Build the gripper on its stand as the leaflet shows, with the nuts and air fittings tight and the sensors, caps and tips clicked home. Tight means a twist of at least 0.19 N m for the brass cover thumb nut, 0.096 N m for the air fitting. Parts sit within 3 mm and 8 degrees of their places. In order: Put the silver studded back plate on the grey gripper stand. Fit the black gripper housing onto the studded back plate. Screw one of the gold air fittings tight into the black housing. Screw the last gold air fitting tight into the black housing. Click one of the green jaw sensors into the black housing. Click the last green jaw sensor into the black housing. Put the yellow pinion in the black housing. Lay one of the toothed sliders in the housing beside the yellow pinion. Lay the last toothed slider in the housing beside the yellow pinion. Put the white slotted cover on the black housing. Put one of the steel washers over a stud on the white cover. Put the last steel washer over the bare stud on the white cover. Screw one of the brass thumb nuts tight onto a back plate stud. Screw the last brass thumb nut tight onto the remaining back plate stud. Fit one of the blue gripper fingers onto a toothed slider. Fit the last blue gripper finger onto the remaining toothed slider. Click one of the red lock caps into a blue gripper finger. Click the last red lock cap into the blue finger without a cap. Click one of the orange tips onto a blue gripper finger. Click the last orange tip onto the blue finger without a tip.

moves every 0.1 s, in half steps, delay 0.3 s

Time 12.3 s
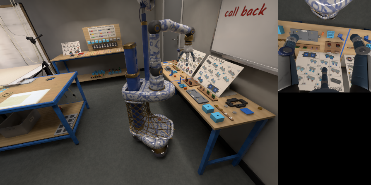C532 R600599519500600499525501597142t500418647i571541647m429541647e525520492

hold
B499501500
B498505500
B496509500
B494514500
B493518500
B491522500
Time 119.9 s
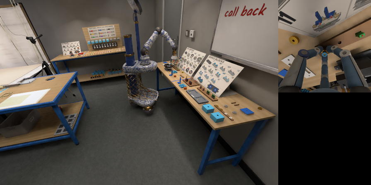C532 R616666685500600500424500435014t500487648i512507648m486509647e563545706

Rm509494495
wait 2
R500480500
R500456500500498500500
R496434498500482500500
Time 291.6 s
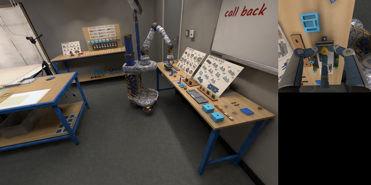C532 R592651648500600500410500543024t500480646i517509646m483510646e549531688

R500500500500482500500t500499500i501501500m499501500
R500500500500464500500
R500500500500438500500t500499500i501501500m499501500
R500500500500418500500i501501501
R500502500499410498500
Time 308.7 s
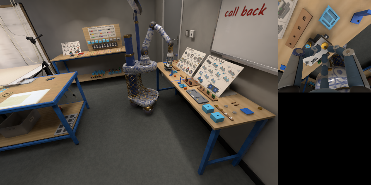C532 R593644649500600500410500457022t500480645i516509645m485509645e542527683

hold
R500500500500500500500
hold
hold
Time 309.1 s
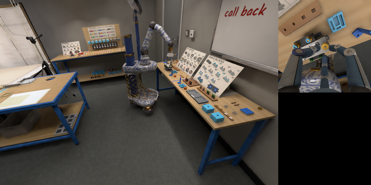C532 R593644649500600500427500431028t500478646i519511646m481511646e541526681

hold
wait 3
R499510498500494500500
R501520497500486500500
R501520497500474500500
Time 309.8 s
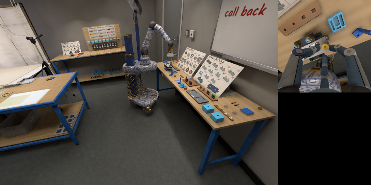C532 R593645649500600500427500432028t500478646i519511646m481511646e541527681

R502514499500458500500
R500508500499430498500
R500502500499404498500
R499498498499394498500
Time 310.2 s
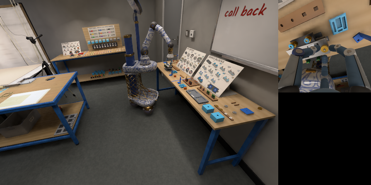C532 R593648648500600500438500421028t500478646i519511646m481511646e544528680

R500498500499390498500
R500500500500390500500
R500500500498390501500
R500500500497392499500
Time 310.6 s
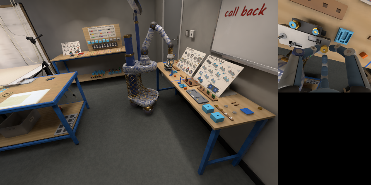C532 R593649648500600500506500400028t500478646i519511646m481511646e543527677

R500500500499398498500
R500506500500422500500
R502514499500448500500t500502500i498499500m502499500
R500514500500468500500t500504500i496498500m504498500
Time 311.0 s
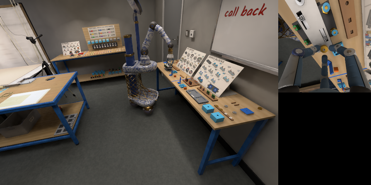C532 R593649648500600499578499437028t500478646i519511646m481511646e542527673

R500510500500484500500
R500504500500494500500t500499500i496498500m504498500
Ri500499500m504498500
Ri501500500m502499500
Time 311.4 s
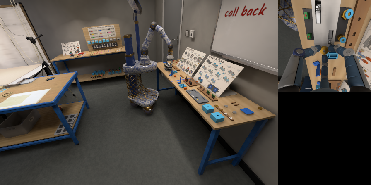C532 R593651649500600500595500469024t500480646i517510646m483510646e543527671

Rt500508498i492495496m508495496
Rt500515494i483490490m515491490
Rm515491490
R500500500
Ri485491492m514492492
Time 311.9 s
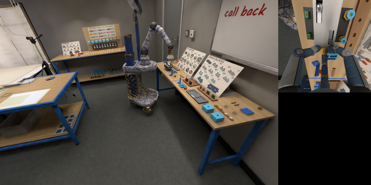C532 R593652648500600500596500470020t500480646i515509646m486508646e543528671

R500500500500502500500
R500500500500516500500
R500500500500530500500
R500500500500542500500
R500500500500550500500m512489492
R500500500500552500500
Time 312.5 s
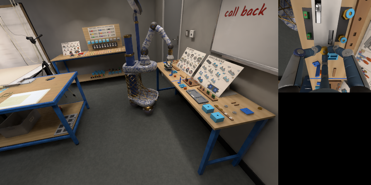C532 R593652648500600500594500465018t500481646i515509646m488509645e543528671

R500500500500550500500
R500500500500544500500t500514493i481496491m512485491
R500498500500538500500t500516492i478496489m513483489
R500498500500522500500t500518491i476496488m515481488
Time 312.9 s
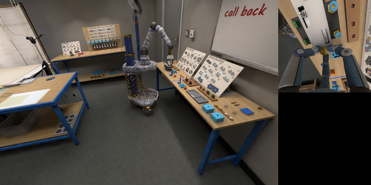C532 R593652648500600500576500435018t500481646i516505646m489511645e544528673

Ri476497487m515480487
Ri477498488m515479487
Ri477499488m514478487
hold
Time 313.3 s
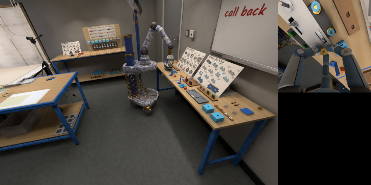C532 R593652648500600500556500417018t500481646i515503645m489512646e544528674

Ri476500488m514477487
R499500498500502500500
R497500499500518500500
R497500499502534499500i476501488m514476486
R497500499503546501500
R497500499501552502500i480497489m513475486
R498500501500550500500t500519490i489490493m511475487
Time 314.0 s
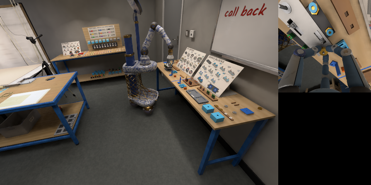C532 R593652648500600499551499414017t500481646i514504645m488511646e545528674

R502500503500542500500t500521489i502488500m512479487
R504500500500524500500t500520489i510490505m515494491
Rt500516492i501486497m515506495
hold
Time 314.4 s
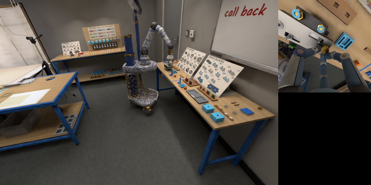C532 R592652648500600500517500402012t500483645i494511637m488496642e545528676

hold
hold
R508500498t500514493i499490498m511502496
R508498498t500507497i506494503m504506501
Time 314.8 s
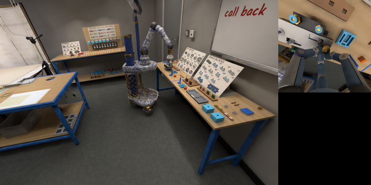C532 R592652649499600500507500400011t500485645i493511637m492491639e545528676

Rt500496500i519502507m491513506
Rt500493501i524505508m485516507
Rt500492501i529506509m483518508
Rt500494501i528504509m486514505
Rt500498501i519498505m498509502
R499498498500498500500i504496501m503504500
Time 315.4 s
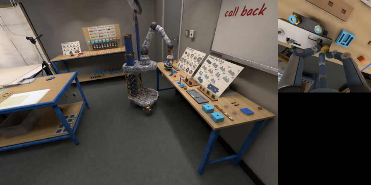C532 R593651648500600500506500400020t500479646i503515641m483502644e545528676

R499500498500486500500t500501500i497496499m505500499
R500500500500470500500i494498499
R500500500499448498500i496499499
R500498500499430498500t500501500
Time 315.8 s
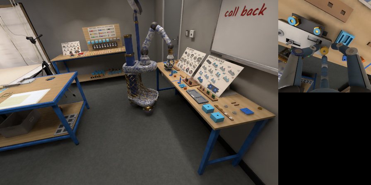C532 R593651648500600500509500400037t500476647i525513648m478513647e545528676

R500498500500420500500
R500500500500416500500
R500500500500418500500
R500500500500426500500
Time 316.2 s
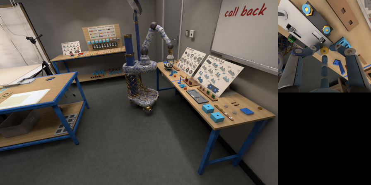C532 R593651648500600500550500413031t500477647i521512647m480512646e544528674

R499500498499444498500
R499498498499462498500
R500498500498482501500
hold
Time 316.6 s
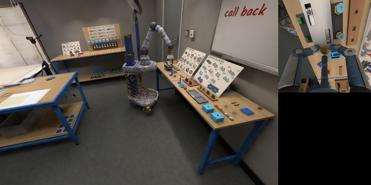C532 R593651648500600500590500456031t500477647i521512647m480512646e543528672

R500500500500500500500
hold
hold
hold
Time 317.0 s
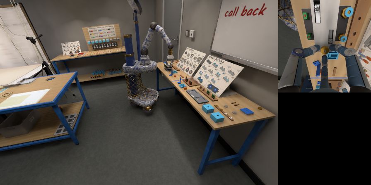C532 R593651648500600500594500467031t500477647i521512647m480512646e543528671

hold
R499504503
R500508504t500503500i498499500m502499500
Rt500506500i493496500m507496500
Ri491495500m509495500
R500500500t500505500i495497500m504498500
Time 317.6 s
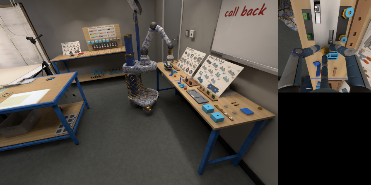C532 R593652649500600500594500467031t500477647i521512647m480512646e543528671

Rt500502499i498499499
Rt500509496i489494494m511494494
Rt500515492i480489488m520489488
Rt500519489i475486483m525486483
Rt500518490
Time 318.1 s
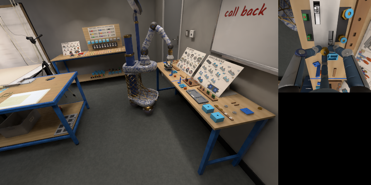C532 R593652649500600500594500467022t500482647i516509648m484509648e543528671

hold
hold
Rm524488485
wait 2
R501500502500512500500
R501500502500526500500
R501498502501536502500
